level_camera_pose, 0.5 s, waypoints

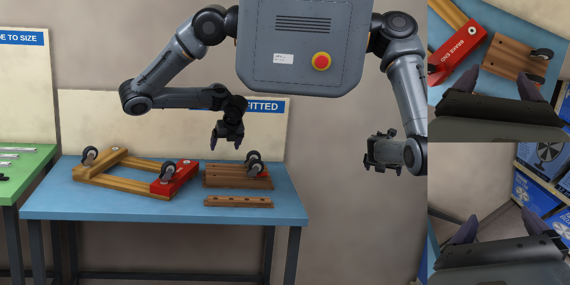R 638 602 1485, 39 65 65, 88 -4 -48, 94. L 68 579 1593, -13 85 50, 97 1 24, 83. Base. Camera 761, 2 34 94, 100 -5 0
R660651621539565565588496452094 L517645648487585550597501524083 B500500500

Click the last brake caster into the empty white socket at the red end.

L550655659497584554600502503083
